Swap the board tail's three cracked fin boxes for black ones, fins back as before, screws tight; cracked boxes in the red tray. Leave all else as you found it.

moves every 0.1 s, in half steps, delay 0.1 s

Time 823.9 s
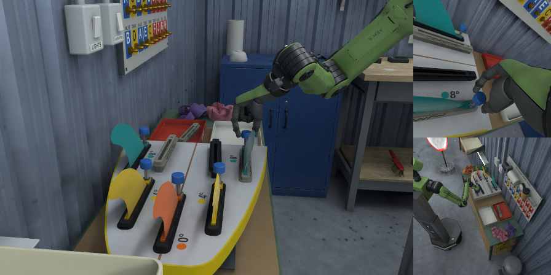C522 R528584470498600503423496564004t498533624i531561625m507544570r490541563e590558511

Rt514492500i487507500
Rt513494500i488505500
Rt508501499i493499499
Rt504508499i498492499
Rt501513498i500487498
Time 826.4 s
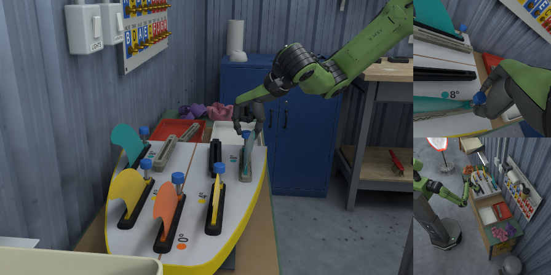C522 R528584470498600503423496564012t515528624i516566625m507544570r490541563e590558511

Rt499510498i502489498
Rt498510498
Rt497511498i504489497
Rt496512498i504489497
Rt496513498i504488497
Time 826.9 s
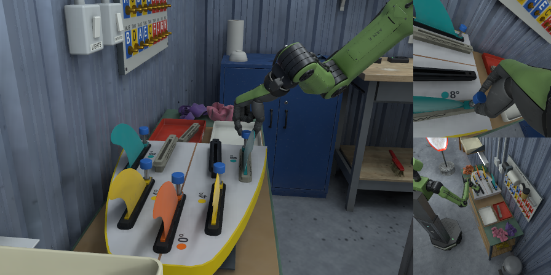C522 R528584470498600503423496564010t512529624i517565626m507544570r490541563e590558511

Ri504487497
Rt498514498i503487497
Ri501487497
Rt501513498i499487496
Rt496501499i503499499
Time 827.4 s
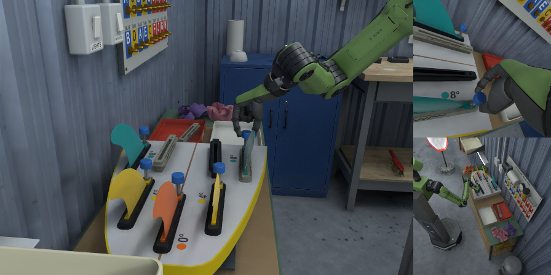C522 R528584470497600503423496564003t503535624i527560626m507544570r490541563e590558510

Rt495498500i504501500
Rt497496500i503503500
Rt503493500i498505500
Rt510492500i491507500
Rt514493500i486507500
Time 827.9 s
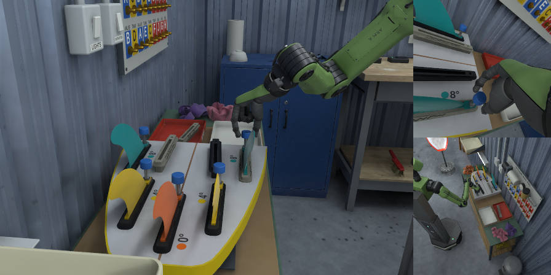C522 R528584470498600503423496564007t499531624i531563625m507544570r490541563e590558511

Rt512497500i488503500
Rt507502499i493497499
Rt503509498i498491498
Rt502512498i501488498
Rt499511498i502489498
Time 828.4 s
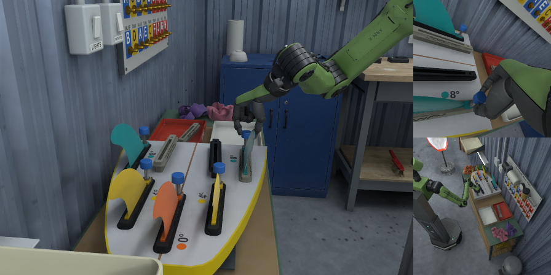C522 R528584470498600503423496564011t515529624i515565625m507544570r490541563e590558511

Rt498510498
Rt497510498i503489497
Rt497511498i504489497
Rt496512498i505488497
Rt497513498i505488497
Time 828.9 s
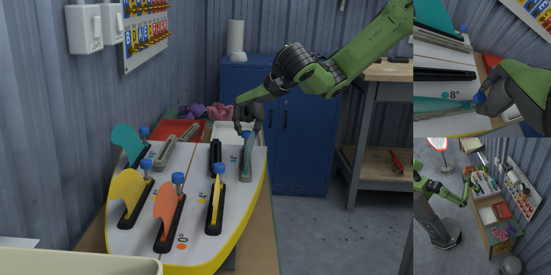C522 R528584470498600503423496564009t510530624i520564626m507544570r490541563e590558510

Rt497514498i503487497
Ri501487497
Rt501513498i500487497
Rt497502500i503497500
Rt495499500i504500500
